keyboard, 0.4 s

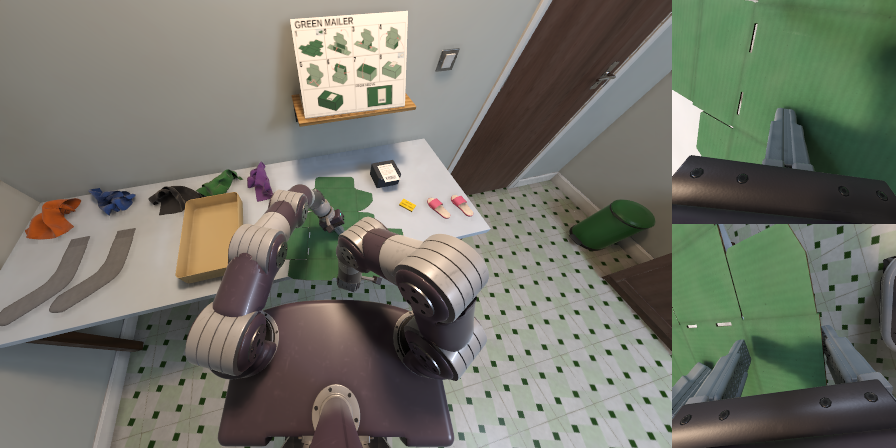R 77 862 335, 16 87 47, 1 47 -88, 80. L 31 850 500, 50 85 -17, -86 49 -10, 0. Base. Head 0 57. Camera 1647, 0 84 54, 100 0 0

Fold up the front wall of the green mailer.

R> r42 w16 k3
